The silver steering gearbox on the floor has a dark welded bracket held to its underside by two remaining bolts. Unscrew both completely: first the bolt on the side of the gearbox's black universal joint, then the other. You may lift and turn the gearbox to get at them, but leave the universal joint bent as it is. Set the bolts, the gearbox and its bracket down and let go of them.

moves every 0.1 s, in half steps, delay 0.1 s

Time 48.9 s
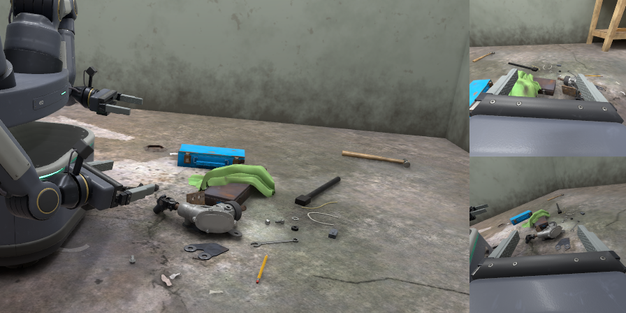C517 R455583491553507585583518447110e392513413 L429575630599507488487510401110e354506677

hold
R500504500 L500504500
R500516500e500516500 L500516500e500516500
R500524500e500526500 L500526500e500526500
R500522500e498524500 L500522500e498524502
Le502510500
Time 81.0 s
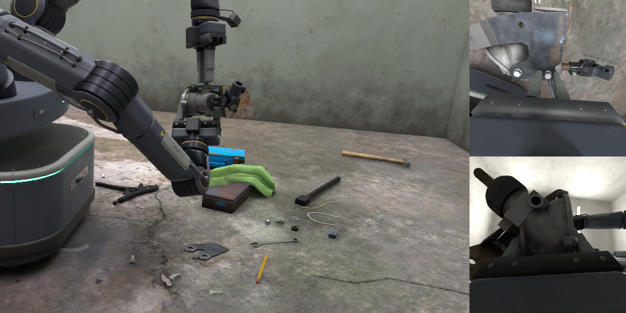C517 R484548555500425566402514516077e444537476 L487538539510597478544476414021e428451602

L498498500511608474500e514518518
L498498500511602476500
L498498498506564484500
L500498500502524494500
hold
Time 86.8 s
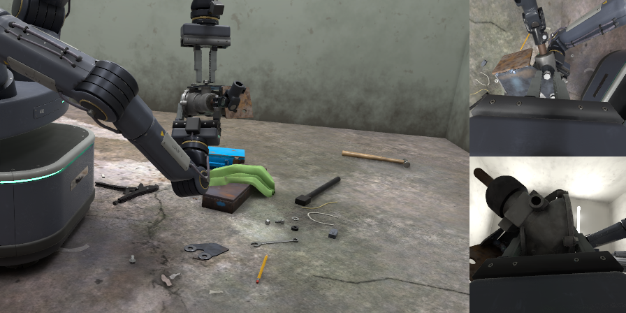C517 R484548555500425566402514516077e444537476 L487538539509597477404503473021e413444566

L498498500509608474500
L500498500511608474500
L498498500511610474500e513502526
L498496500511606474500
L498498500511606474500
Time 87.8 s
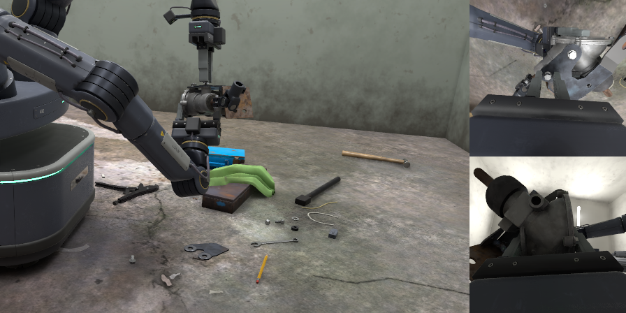C517 R484548555500425566402514516077e444537476 L487538539509597477536518592021e420444585

L500498500511606474500
L498498500511606474500
L498498502511608474500
L498498502511608474500
L500498500511608474500
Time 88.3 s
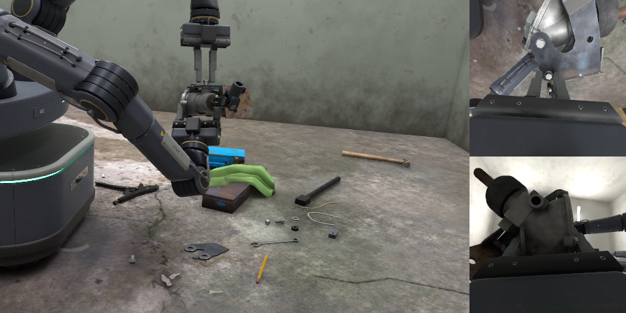C517 R484548555500425566402514516077e444537476 L487538539509597477598494517021e424446593

L498498500511610474500
L498498500511610474500
L498498500511608474500e513514520
L500498500509608474500
L500498500509610474500
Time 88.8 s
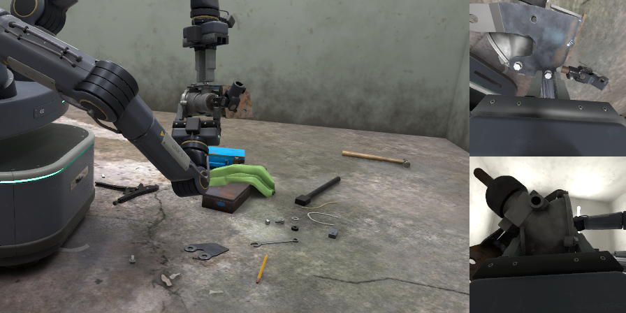C517 R484548555500425566402514516077e444537476 L487537539509597478563477426021e427450600

L498498500511606474500
L498498498511608472500
L498498500509600476500
L500498500506564486500
L500498500
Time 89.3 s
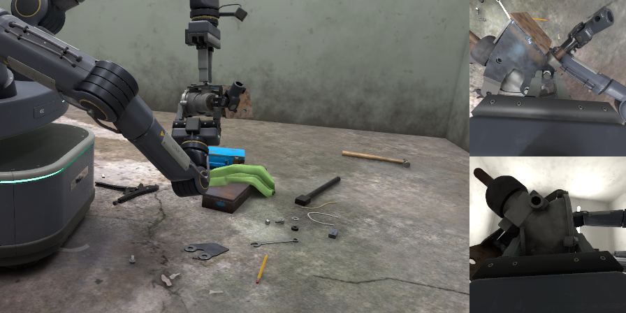C517 R484548555500425566402514516077e444537476 L487538539510597477467482408021e431455607

hold
hold
L498498500498500500479
hold
hold
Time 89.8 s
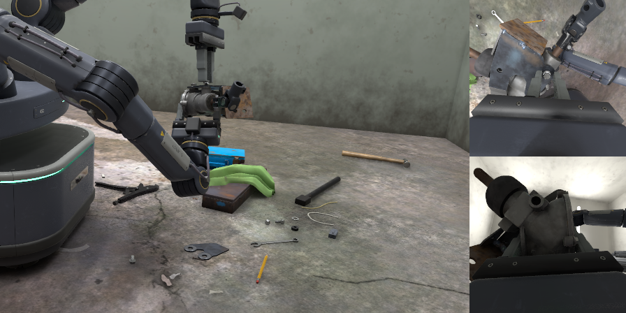C517 R484548555500425566402514516077e444537476 L487538539509597477456483412021e431455607

hold
L498498500
hold
L498498500498476504500
L498498500494432516500
L498498500491402524500
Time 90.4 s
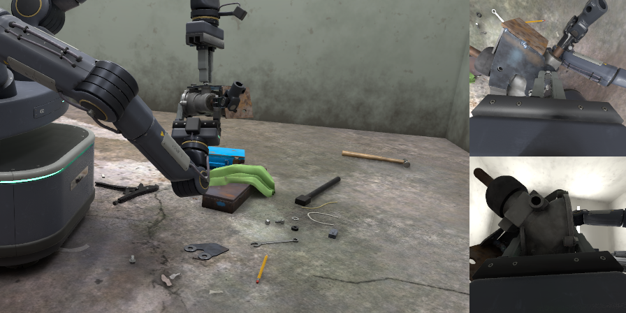C517 R484549555500425566402514516077e444537476 L487538539510597477463482409011e431455607

L498498500491394526500
L498498500489390526500
L498498500489392526500
L498498500489392526500
L498498500489392528500
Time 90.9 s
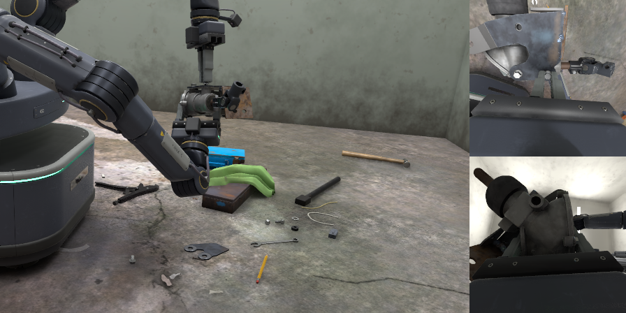C517 R484549555501425567402514516077e444537476 L487538539510597477557476422011e428450601

L498498500489392528500
L498498500491394526500
L496498500491392526500
L496498500489390528500e487488464
L496498500489390528500
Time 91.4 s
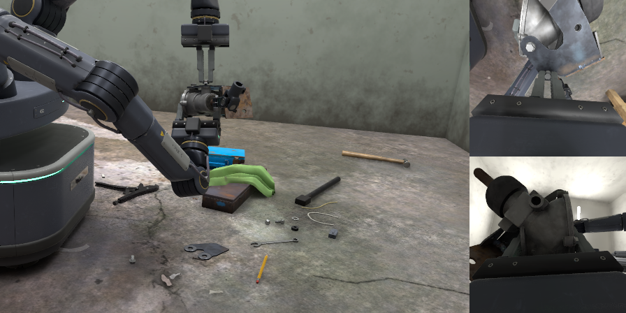C517 R484548555501425566402514516077e444537476 L487537539510597477599492510011e424446594

L498498500489392526500
L496498500489392526500
L496498500489392528500
L496498500489392528500
L496500500489394528500
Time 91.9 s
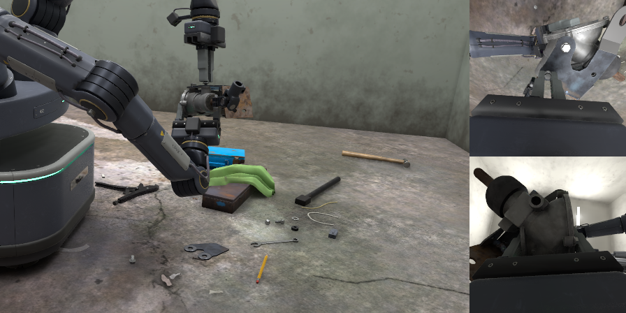C517 R484548555500425567402514517077e444537476 L487537539510597477551515585011e420443585

L496500500489390528500
L496498500489392526500
L496498500489394526500
L496498500489392528500
L496500500489394526500
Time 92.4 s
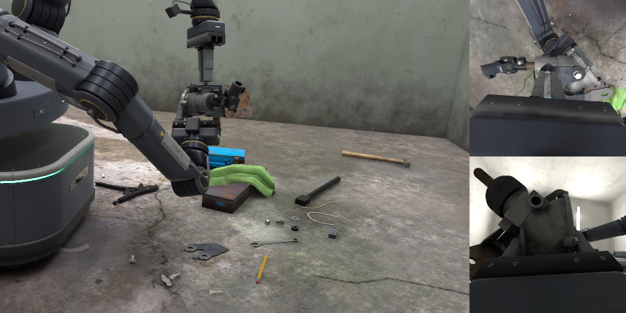C517 R484548555500425566402514517077e444537476 L487537539510597477442525578011e417442576

L498498500489392526500
L496498500489392526500
L498498500489392526500
L496500500489392528500
L498500500489394526500
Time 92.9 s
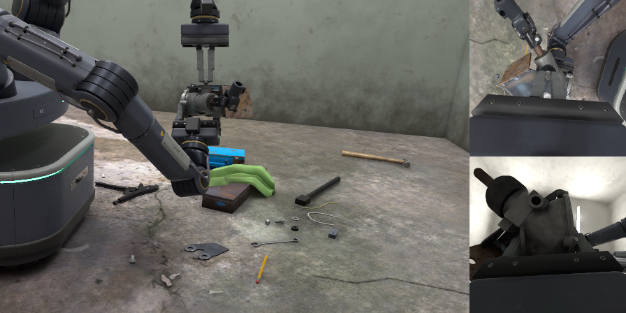C517 R484548555500425566402514516077e444537476 L487537539510597477401508488011e413443567

L498498500489394526500e491514456
L498498500489390526500
L498498500491416520500
L498498500496462510500
L498498500500490504500
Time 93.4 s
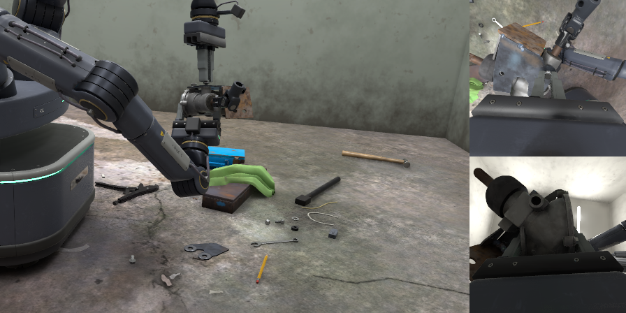C517 R484549555501425566402514516077e444537476 L487537539510597477452484413011e411446557

hold
hold
hold
L498498500500502500510
hold
hold
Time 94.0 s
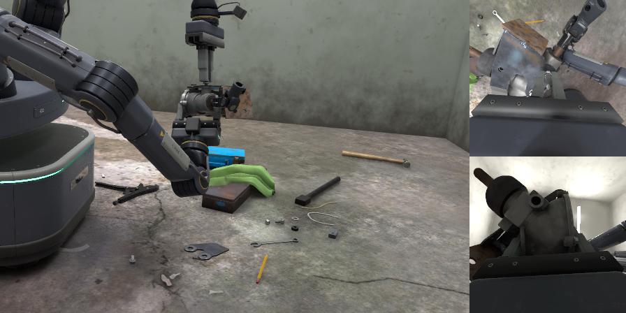C517 R484548555501425566402514516077e444537476 L487537539510597477456484412011e411446557

hold
hold
hold
L498498502502524494500
L498498502506566484500
